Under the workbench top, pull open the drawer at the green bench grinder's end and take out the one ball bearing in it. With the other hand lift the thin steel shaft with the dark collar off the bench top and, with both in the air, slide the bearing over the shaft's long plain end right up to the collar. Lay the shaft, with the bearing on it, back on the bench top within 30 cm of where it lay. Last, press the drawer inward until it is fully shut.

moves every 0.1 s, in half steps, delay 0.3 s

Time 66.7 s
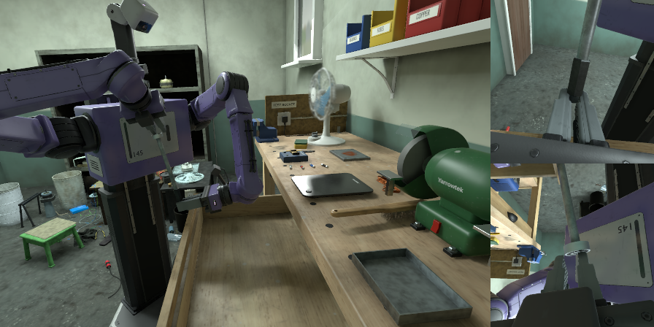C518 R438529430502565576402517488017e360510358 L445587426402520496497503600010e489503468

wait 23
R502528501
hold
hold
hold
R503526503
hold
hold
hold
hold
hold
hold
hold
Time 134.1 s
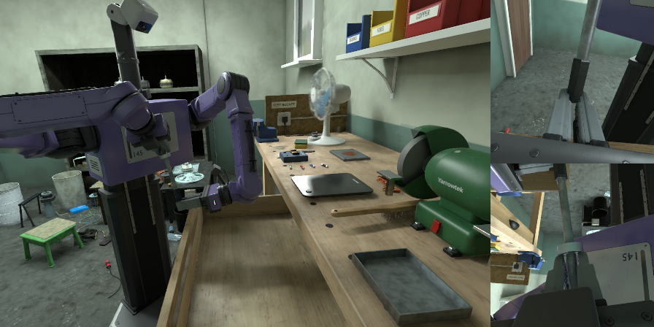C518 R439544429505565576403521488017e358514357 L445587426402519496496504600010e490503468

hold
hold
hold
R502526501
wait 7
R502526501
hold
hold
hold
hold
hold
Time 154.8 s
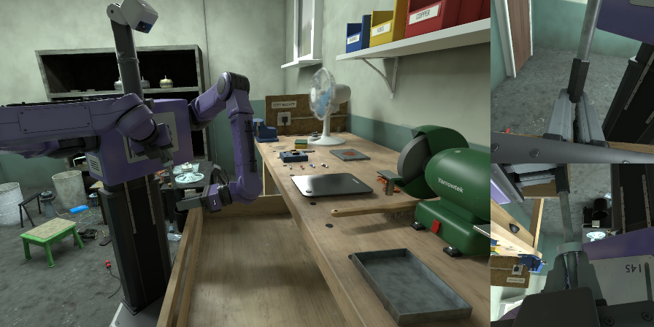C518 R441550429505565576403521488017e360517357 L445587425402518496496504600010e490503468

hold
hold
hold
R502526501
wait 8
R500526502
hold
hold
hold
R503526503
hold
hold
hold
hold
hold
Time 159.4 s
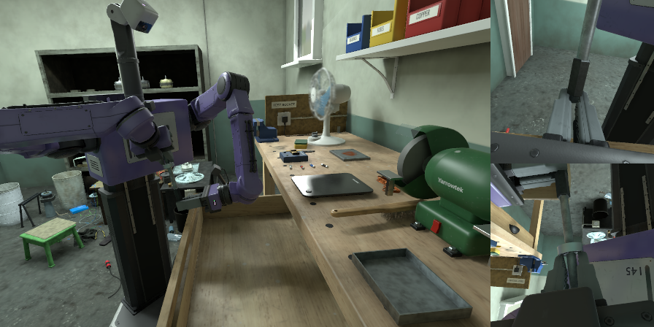C518 R441551429505565576403521488017e360517356 L445587426402518496496504600010e490503468

hold
hold
R503526503
hold
hold
hold
hold
hold
hold
hold
hold
R502526501
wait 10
R502526501
hold
hold
hold
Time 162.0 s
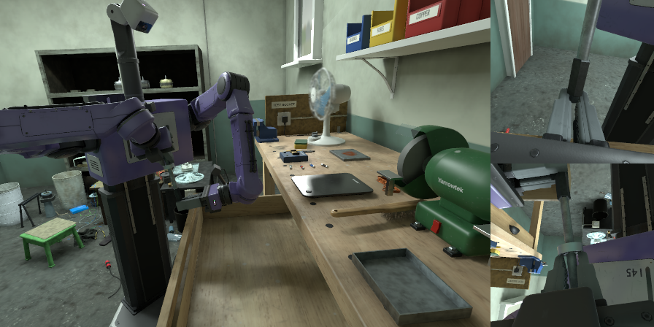C518 R441552429505565576403520488017e360517356 L445587426402518496496504600010e490503468

hold
hold
hold
hold
hold
R501526504
hold
hold
hold
hold
hold
R502524501
hold
hold
R503526503
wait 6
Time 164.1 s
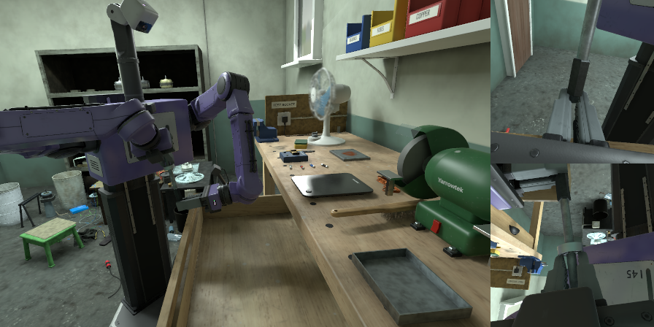C518 R441552429505565576403521488017e360517356 L445587426402518496496504600010e490503468

hold
hold
R502526501
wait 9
R502526501
hold
hold
hold
hold
hold
hold
R503526503
hold
hold
hold
hold
hold
hold
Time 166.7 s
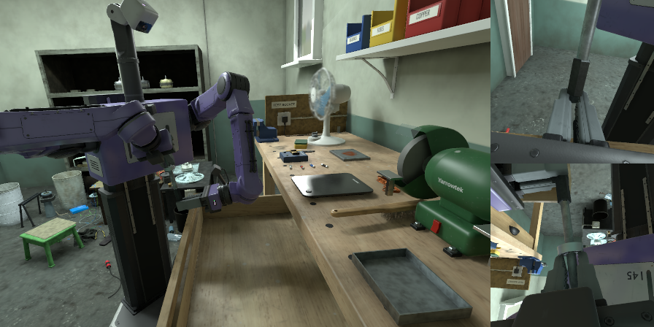C518 R441553429505565576403521488017e361518356 L445587426402518496496504600010e490503468

R502526501
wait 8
R502526501
hold
hold
hold
hold
hold
R503526503
hold
hold
hold
hold
hold
R502526501
hold
hold
hold
hold
hold
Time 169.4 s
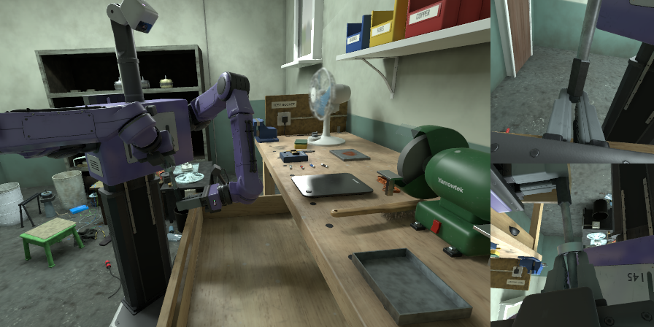C518 R442554429505565576403521488017e361518356 L445587426402518496496504600010e490503468

R502526501
hold
hold
hold
hold
hold
hold
R502526501
hold
hold
hold
hold
hold
hold
R502526501
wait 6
R503526503
hold
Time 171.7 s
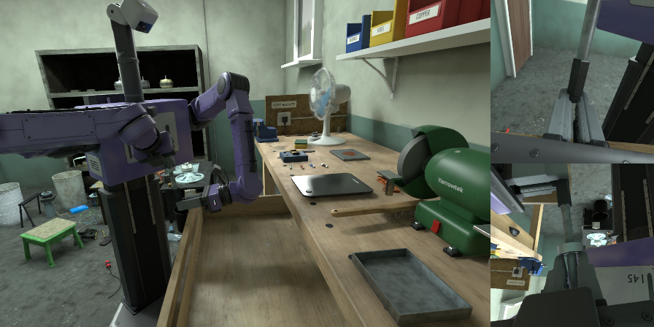C518 R442555429505565576403521488017e361518356 L445587426402518496496504600010e490503468

hold
hold
hold
hold
R502526501
hold
hold
hold
hold
hold
hold
R502526501
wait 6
R502526501
hold
hold
hold
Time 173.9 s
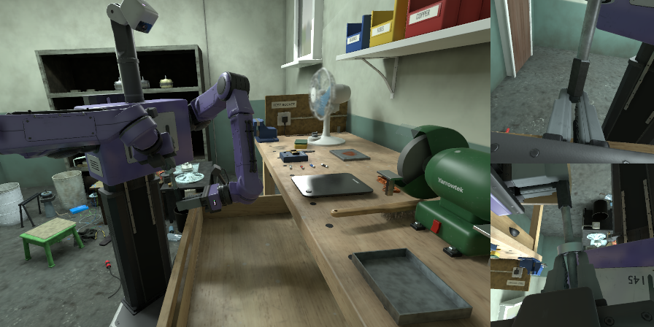C518 R442555429505565576403520488017e361518356 L445587426402518496496504600010e490503468

hold
hold
hold
hold
R502526501
Re503510497
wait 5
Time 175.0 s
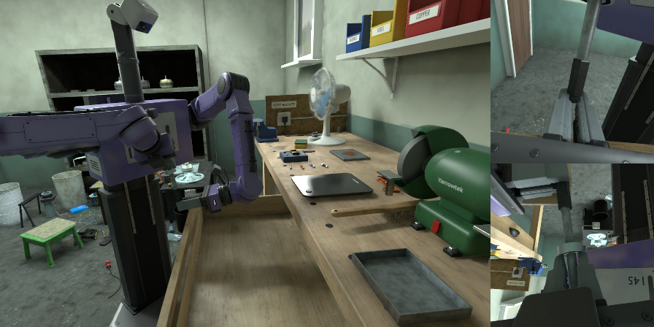C518 R442556429505565576403521488017e361519356 L445587426402518496496504600010e490503468

hold
R503526503
hold
hold
hold
hold
hold
R502526501
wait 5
R502526501
hold
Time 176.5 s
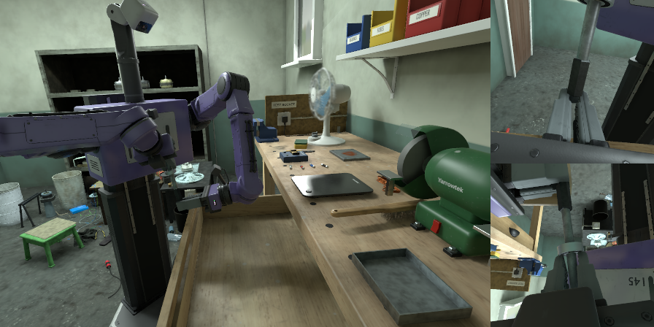C518 R442556429505565576403520488017e361519356 L445587425402518496496504600010e490503468

hold
hold
hold
hold
hold
R502526501
hold
hold
hold
hold
hold
R502526501
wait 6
R502526501
hold
hold
hold
hold
hold
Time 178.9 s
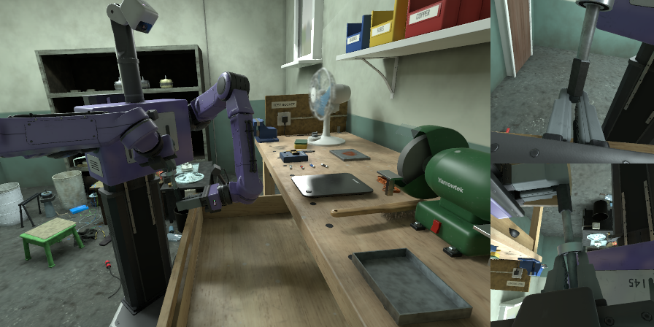C518 R442557429505565576403520488017e362519356 L445587425402518496496504600010e490503468

hold
hold
R502526501
hold
hold
hold
hold
hold
hold
hold
R502526501
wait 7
R502526501
hold
hold
hold
hold
hold
hold
